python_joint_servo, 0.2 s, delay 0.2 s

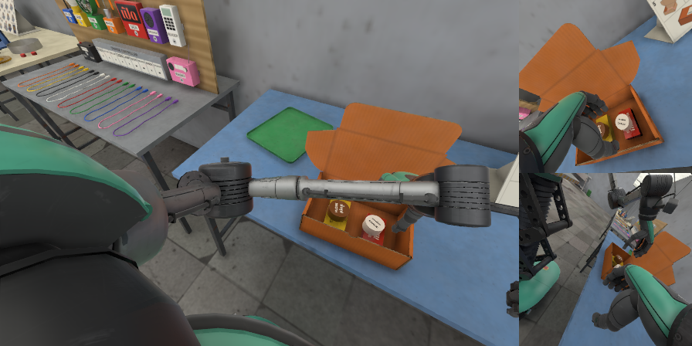R joints 7 59 -5 96 108 -85 -81, 381 -312 132, 0 20 -98, 3 98 20, 57, tips 15 11 124, 21 83 125, 4 83 125, -13 84 122, -27 86 109. L joints 53 8 -67 100 13 -107 79, 452 -60 169, 1 1 -100, -97 -25 -1, 60, tips 15 -10 124, 21 -84 125, 4 -84 125, -12 -85 122, -27 -87 110. Torso joints 327. Base. Head 33 46. Camera 88 42 582, 55 38 -74, 54 -84 -3
right.servo_j([0.126, 1.037, -0.090, 1.673, 1.878, -1.491, -1.417])
right.gripper.move(0.057)
right.move_thumb(0.015, 0.011, 0.124)
right.move_index(0.021, 0.083, 0.125)
right.move_middle(0.004, 0.083, 0.125)
right.move_ring(-0.013, 0.084, 0.122)
right.move_little(-0.027, 0.086, 0.109)
left.servo_j([0.933, 0.131, -1.175, 1.749, 0.223, -1.864, 1.386])
left.gripper.move(0.060)
left.move_thumb(0.015, -0.010, 0.124)
left.move_index(0.021, -0.084, 0.125)
left.move_middle(0.004, -0.084, 0.125)
left.move_ring(-0.012, -0.085, 0.122)
left.move_little(-0.027, -0.087, 0.110)
torso.move(0.327)
base.move(0.000, 0.000, 0.000)
head.move(0.569, 0.797)

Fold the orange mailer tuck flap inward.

right.servo_j([0.125, 1.037, -0.090, 1.678, 1.877, -1.488, -1.414])
right.move_index(0.021, 0.082, 0.125)
right.move_ring(-0.013, 0.085, 0.122)
left.servo_j([0.932, 0.135, -1.174, 1.753, 0.224, -1.864, 1.386])
left.move_thumb(0.015, -0.009, 0.124)
left.move_index(0.021, -0.085, 0.125)
base.move(-0.009, -0.044, 0.092)
head.move(0.568, 0.797)
